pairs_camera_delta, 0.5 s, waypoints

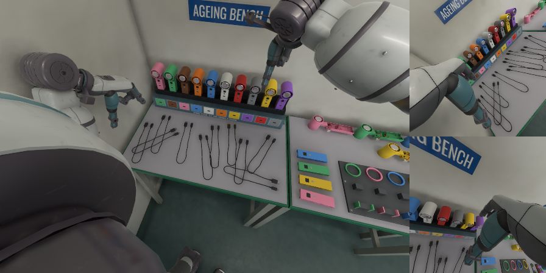R 236 -225 609, 0 57 82, 54 -69 48, 82, tips 21 -14 152, 21 123 155, 8 54 94. L -271 -93 636, 0 57 82, -54 69 -48, 81, tips 21 14 152, 22 -122 155, 8 -54 93. Base. Camera 743, 0 -57 -82

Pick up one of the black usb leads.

R: position x=+0 y=+1 z=+2 grip=-26 thumb thumb_x=+0 thumb_y=+19 thumb_z=+1 index index_x=+0 index_y=-16 index_z=+0 middle middle_x=+0 middle_y=+0 middle_z=+0 | L: position x=+0 y=+1 z=+2 grip=-25 thumb thumb_x=+0 thumb_y=-19 thumb_z=+1 index index_x=+0 index_y=+16 index_z=+0 middle middle_x=+0 middle_y=+0 middle_z=+0
